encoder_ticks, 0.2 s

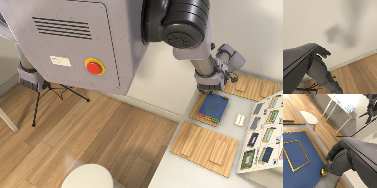R joints 23 17 55 50 -95 -115, 439 -337 783, 1 0 -100, -23 97 0, 12, tips 16 34 123, 21 57 123, 5 64 125, -12 43 56, -28 41 50. L joints 0 21 100 19 -62 4, 487 386 893, 0 0 -100, -100 0 0, 96, tips 15 12 123, 26 -105 124, 5 -106 125, -16 -106 122, -40 -102 103. Torso joints 644. Base. Camera -405 -270 1619, 65 23 -73, 29 -96 -5
2315,2243,2671,2613,971,739,12,16,34,123,21,57,123,5,64,125,-12,43,56,-28,41,50,2045,2287,3183,2262,1345,2094,96,15,12,123,26,-105,124,5,-106,125,-16,-106,122,-40,-102,103,644,0,0,2048

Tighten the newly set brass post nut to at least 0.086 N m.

2418,2197,2509,2470,902,499,14,15,33,124,22,62,125,5,63,125,-12,41,66,-27,38,59,2045,2287,3184,2264,1344,2094,96,15,12,123,26,-105,124,5,-106,125,-16,-106,122,-40,-102,103,644,0,0,2048
